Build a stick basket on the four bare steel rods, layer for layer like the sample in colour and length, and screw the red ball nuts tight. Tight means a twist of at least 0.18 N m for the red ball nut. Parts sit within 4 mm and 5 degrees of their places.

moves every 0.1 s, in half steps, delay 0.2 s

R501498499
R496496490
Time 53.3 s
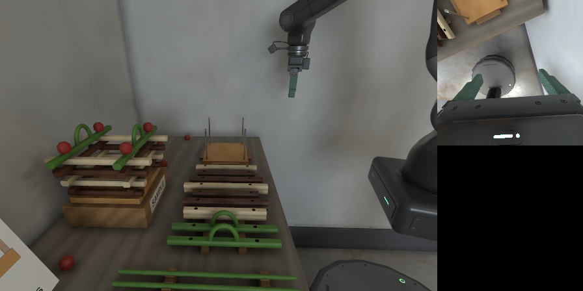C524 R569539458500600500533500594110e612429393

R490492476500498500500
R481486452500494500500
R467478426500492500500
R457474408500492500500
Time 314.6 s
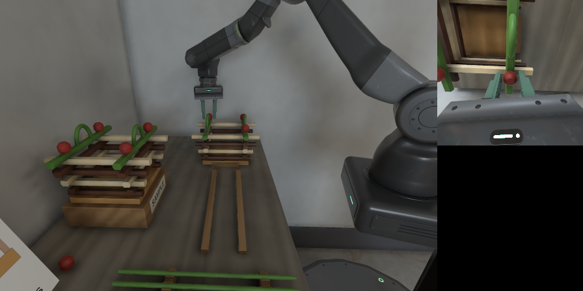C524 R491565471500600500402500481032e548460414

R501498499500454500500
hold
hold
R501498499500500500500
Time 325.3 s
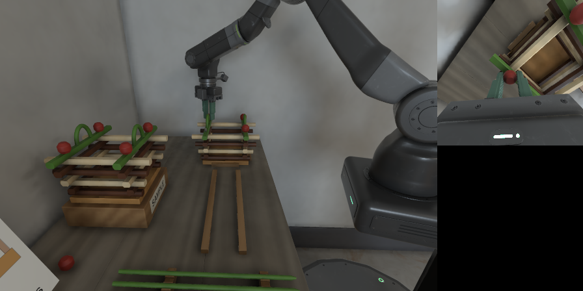C524 R491566471500600500566500425025e548460414

R503498497500576500500
R503498497500566500500
R500498497500552500500
R500498497501536501500
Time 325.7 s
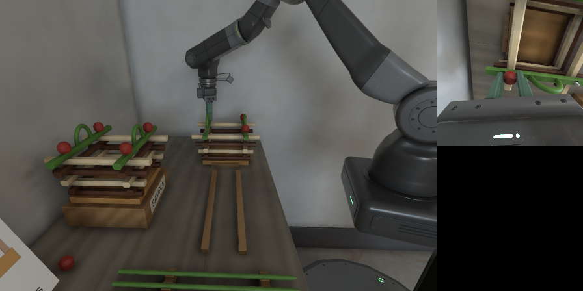C524 R491566472500600500511500401026e548460414

hold
hold
hold
R503498497500500500514
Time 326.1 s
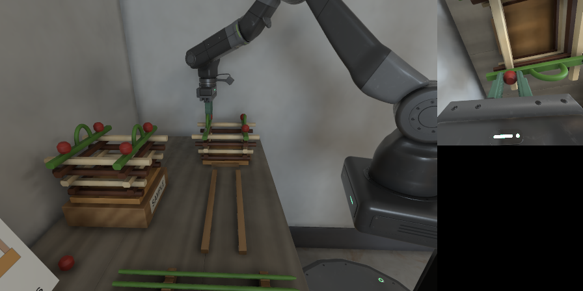C524 R491566472500600500484500401024e548460414

R503498497500500500508
hold
hold
hold
hold
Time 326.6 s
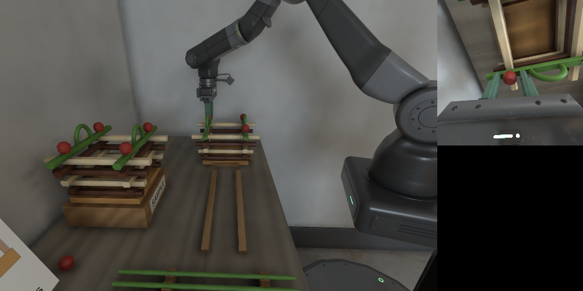C524 R491565471500600500483500401038e548460414

R500498497500482500500
R500498497500446500500
R501498499500418500500
R501498499500404500500
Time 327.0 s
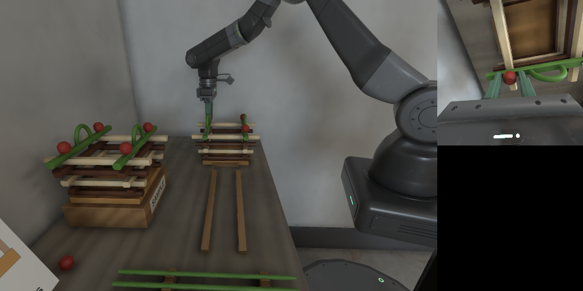C524 R491565471500600500489500401032e548460414

R501498499500400500500
R501498499500398500500
R501498499500396500500
R501498499500398500500
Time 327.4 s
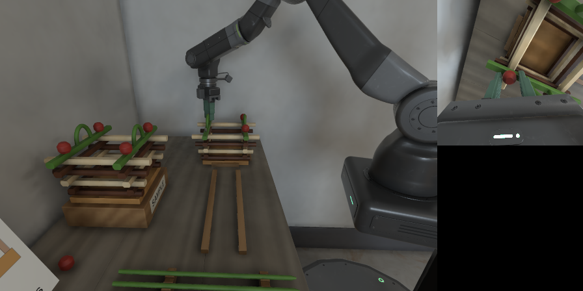C524 R491565471500600500555500417032e548460414

R501498499500398500500
R501498499500396500500
R501498499500396500500
R501498499500398500500
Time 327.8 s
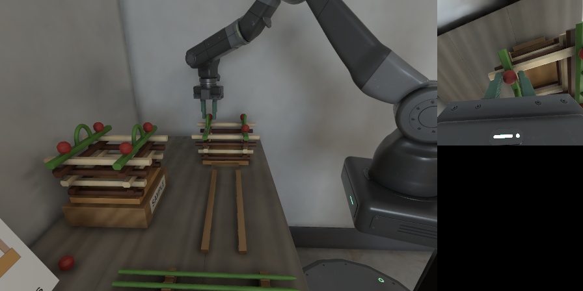C524 R491565471500600500598500481032e548460414

R501498499500398500500
R501498499500398500500
R501498499500404500500
R501498499501416501500
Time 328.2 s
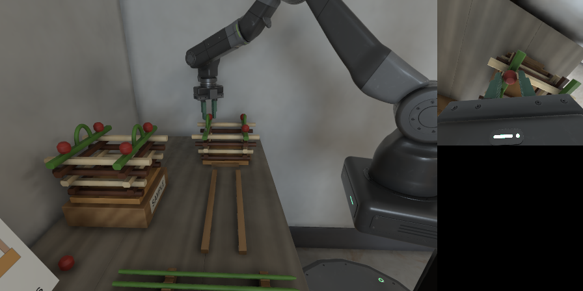C524 R491565471500600500582500557032e548460415

R501498499501442501481
R501498499500474500500
hold
hold
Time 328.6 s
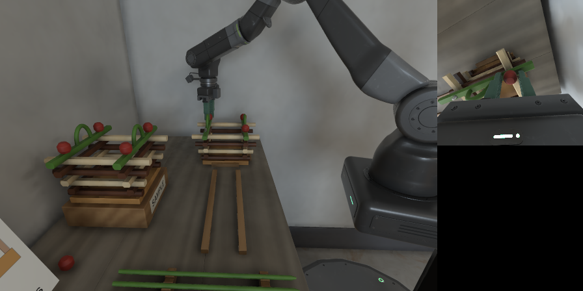C524 R491565471499600500534500594032e548460414

hold
hold
R500498497501520499500
R500498497501556499500
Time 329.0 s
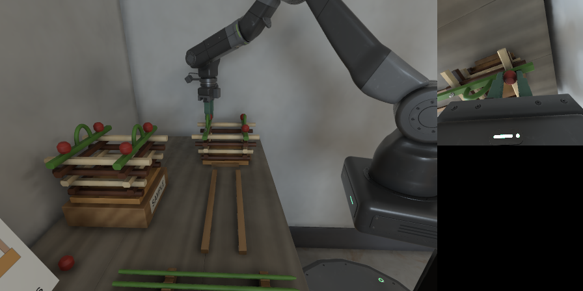C524 R491565472500600500531500595025e548460415

R500498497500586500500
R503498497499600501500
R503498497500606500500
R501498499500606500500
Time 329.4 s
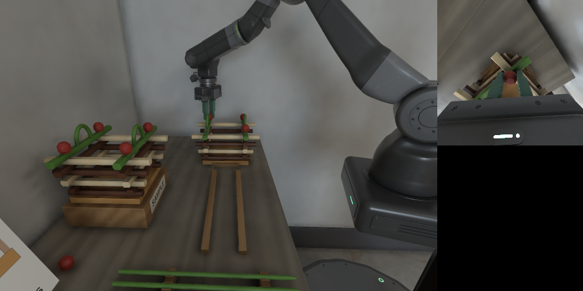C524 R491565472500600500571500570025e548460415

R500498497501608501500
R501498499501608501500
R501498499500602500500
R501498499500598500500
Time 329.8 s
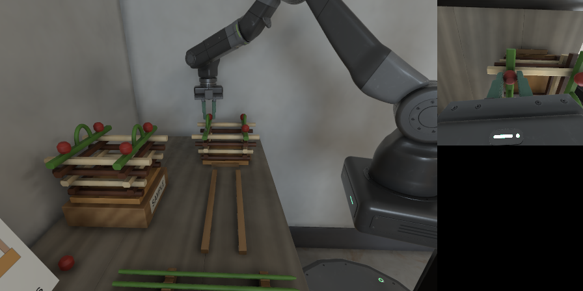C524 R491565471500600500600500497025e548460414

R501498499500592500500
R501498499500584500500
R503498497500578500500
R503498497500570500500
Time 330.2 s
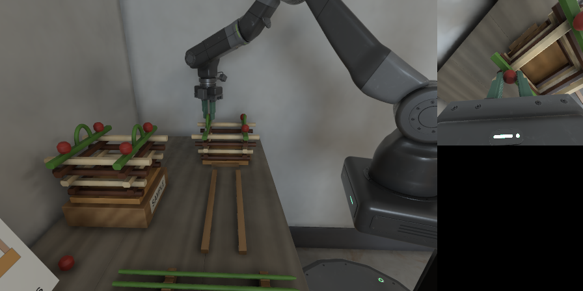C524 R491565471500600500573500432025e548460414

R503498497500562500500
R503498497500552500500
R503498497500536500500
R503498497500516500500
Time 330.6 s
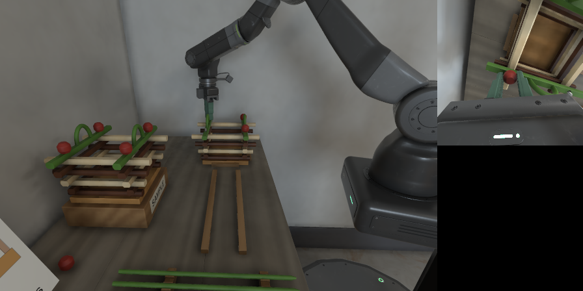C524 R491565472500600500531500405025e548460414

hold
R501498496
hold
R501498496500500500515
R501498496500500500507
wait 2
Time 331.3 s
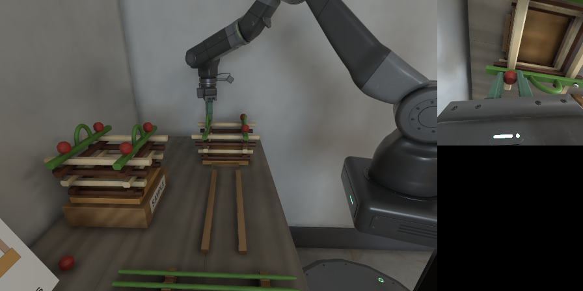C524 R491565472500600500520500402025e548460414

hold
hold
R501490499
R501474499
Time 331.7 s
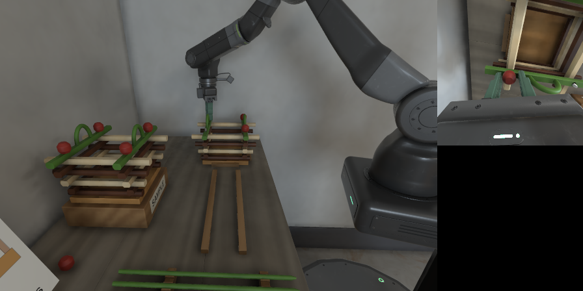C524 R491565471500600500520500402032e548460414

R501448493501492499500
R502420484501480496500
R497406460501464493500
R495414429504450490500
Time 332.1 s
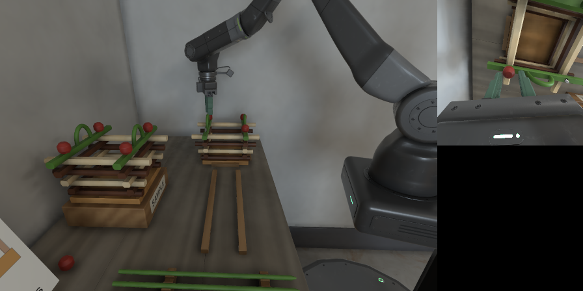C524 R491557470501600501525500403032e550458413

R492432404506442489500
R491448391507436490500
R487462387509432489500
R484472384510430490500
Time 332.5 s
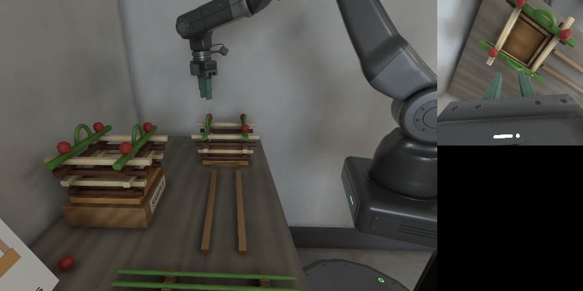C524 R489540454507600506560501420032e554448401

R483482382511428492500
R483486382514426494500
R481492384514424497500
R478496384514424497500
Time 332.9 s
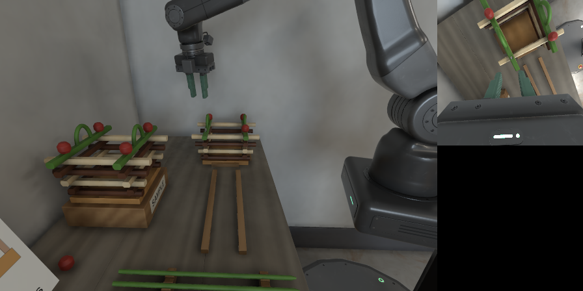C524 R485535428507598519593500464032e558441385

R474500382514422500500
R471504382514422503500
R471508382514422506500
R470512381513422507500
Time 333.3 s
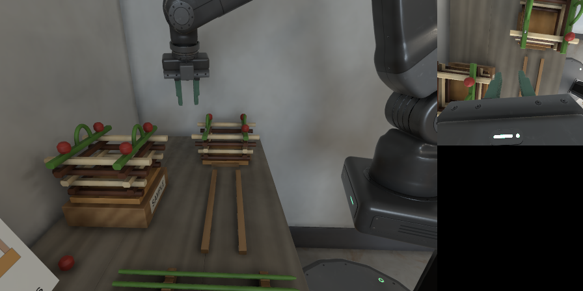C524 R479534402493595531597500524032e563437371

R467516381510424510500
R466520380508426511500
R464524381507428513500
R463528382506430514500
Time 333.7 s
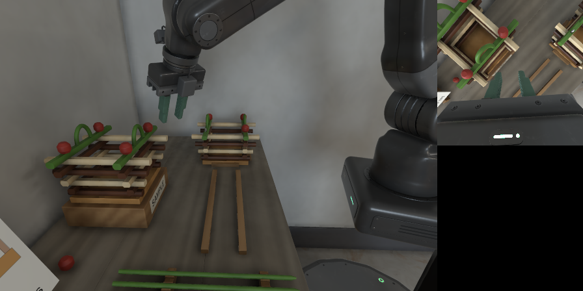C524 R472538375469591529567499574032e567435361

R460536385503434514500
R457544388501436513500
R450552398500442511500
R444564412499450510500
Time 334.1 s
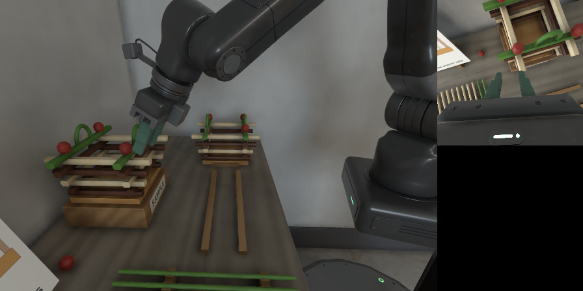C524 R463545349449586511520499598032e565437353

R445570436497464508500
R452566469
R459558490
R462554498
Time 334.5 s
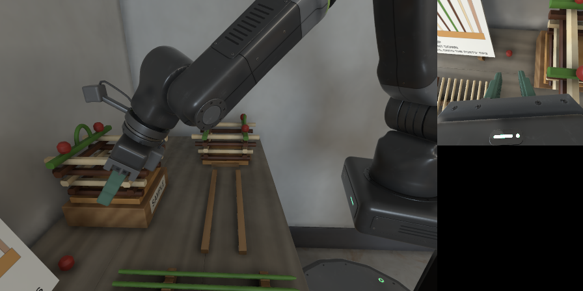C524 R451559331444582493487499599032e552447345

R462552498499500501500
R463552497
R465552495
R466552497
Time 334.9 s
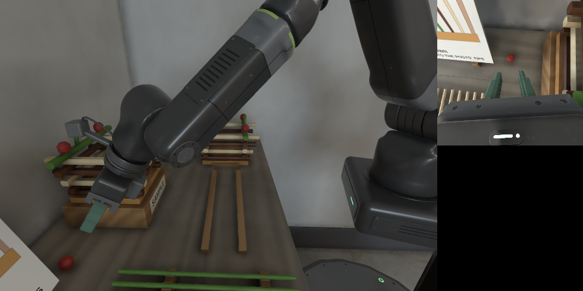C524 R442572330443582493487500599032e541458342

R467546498
R475536500
R486522500
R496508501
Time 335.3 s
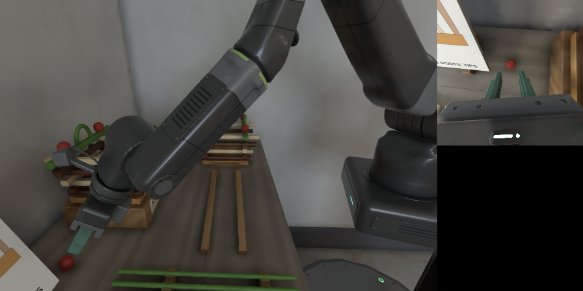C524 R434583329443582493487500599032e532469340

hold
hold
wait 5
R496506501
R489516500
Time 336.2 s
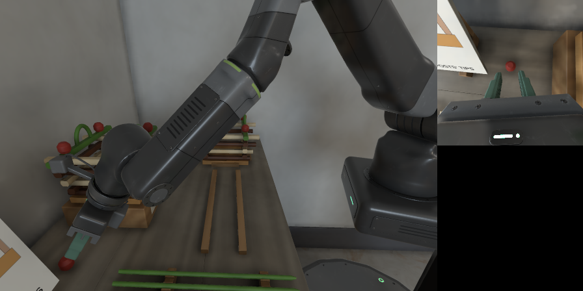C524 R433585329443582493487500599032e530472340

R483524500
R480524500
R482526498
R482526498
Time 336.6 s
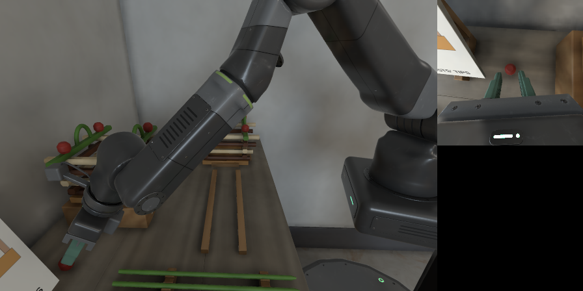C524 R429590328443582493487500599032e528476340

R486522500
R490516499
R496506499
R500500500
